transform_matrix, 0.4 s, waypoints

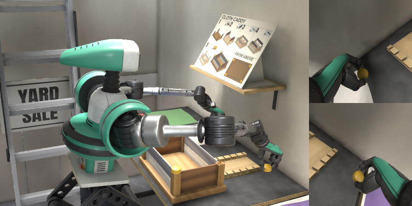R 643 -229 908, 0 0 -100, 100 -1 0, 29, tips 15 25 124, 24 69 125, 6 68 125, -10 42 56, -22 42 51. L 662 191 907, 0 2 -100, -100 1 0, 29, tips 15 -25 124, 24 -68 125, 7 -69 125, -10 -42 56, -22 -42 51. Base. Camera -332 -1276 1660, 38 86 -34, 92 -40 2
right matrix: 0.013 1.000 0.001 0.643 1.000 -0.013 -0.004 -0.229 -0.004 0.001 -1.000 0.908; gripper: 0.029; thumb: 0.015 0.025 0.124; index: 0.024 0.069 0.125; middle: 0.006 0.068 0.125; ring: -0.010 0.042 0.056; little: -0.022 0.042 0.051
left matrix: -0.011 -1.000 -0.001 0.662 -1.000 0.011 0.020 0.191 -0.020 0.001 -1.000 0.907; gripper: 0.029; thumb: 0.015 -0.025 0.124; index: 0.024 -0.068 0.125; middle: 0.007 -0.069 0.125; ring: -0.010 -0.042 0.056; little: -0.022 -0.042 0.051
base: 0.000 0.000 0.000

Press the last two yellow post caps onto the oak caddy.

right matrix: 0.012 1.000 -0.004 0.519 1.000 -0.012 -0.004 -0.185 -0.004 -0.004 -1.000 0.972; gripper: 0.014; thumb: 0.019 0.062 0.108; index: 0.022 0.048 0.118; middle: 0.006 0.051 0.118; ring: -0.011 0.043 0.056
left matrix: -0.012 -1.000 -0.007 0.528 -1.000 0.012 0.013 0.166 -0.013 0.007 -1.000 0.973; gripper: 0.014; thumb: 0.019 -0.063 0.108; index: 0.021 -0.048 0.118; middle: 0.006 -0.049 0.117; little: -0.021 -0.041 0.052
